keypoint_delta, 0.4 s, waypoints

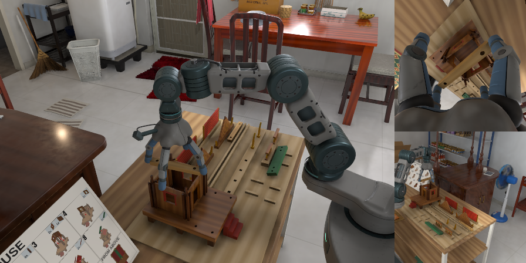R -78 612 721, 1 100 0, 32 0 95, 160, tips 0 -94 157, 88 0 159, 0 93 157, -88 0 159. Base. Camera 870, -1 57 82, 100 2 0

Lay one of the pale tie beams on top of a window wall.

R478527480477500507517502490t500500500i491500503m500500500r509500503 B500500500
